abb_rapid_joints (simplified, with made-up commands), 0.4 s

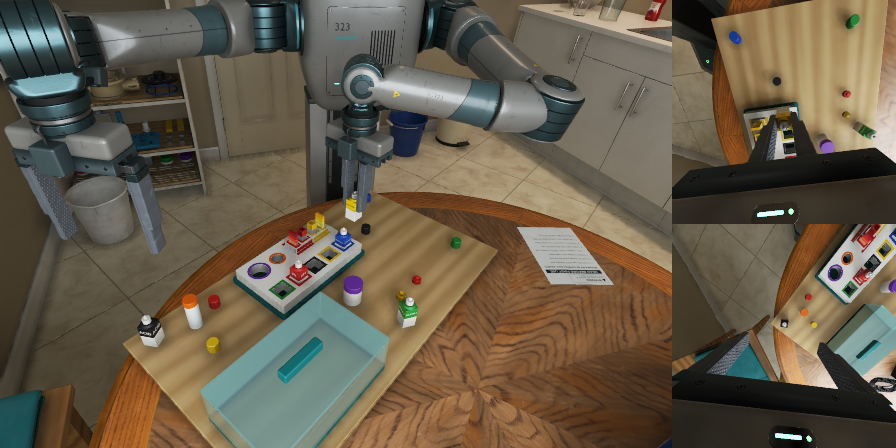R joints 94 57 -78 80 89 -105 44, 647 -480 1014, 0 0 -100, 35 94 0, 128. L joints 82 6 -83 111 85 -98 54, 448 -81 899, -1 1 -100, 77 64 0, 25. Torso joints 654. Camera 1129 -252 1382, -78 15 -61, 17 99 3
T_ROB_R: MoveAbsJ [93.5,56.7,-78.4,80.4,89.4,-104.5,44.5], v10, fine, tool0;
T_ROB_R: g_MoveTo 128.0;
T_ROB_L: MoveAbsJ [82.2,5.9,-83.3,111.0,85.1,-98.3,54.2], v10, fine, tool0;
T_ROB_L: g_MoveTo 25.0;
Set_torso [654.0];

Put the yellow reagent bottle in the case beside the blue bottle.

T_ROB_R: MoveAbsJ [93.5,56.6,-78.4,80.4,89.5,-104.6,44.6], v10, fine, tool0;
T_ROB_L: MoveAbsJ [80.5,-0.9,-85.7,95.4,80.6,-95.2,45.3], v200, fine, tool0;
T_ROB_L: g_MoveTo 15.1;
